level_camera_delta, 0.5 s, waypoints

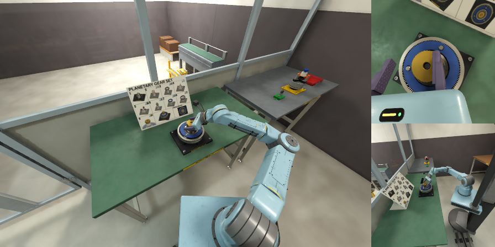R 35 515 534, -71 57 42, 44 -11 89, 71. Base. Head 2 46. Camera 671, 0 72 70, 100 0 0

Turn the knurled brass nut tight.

R511505500499500499500 B500500500
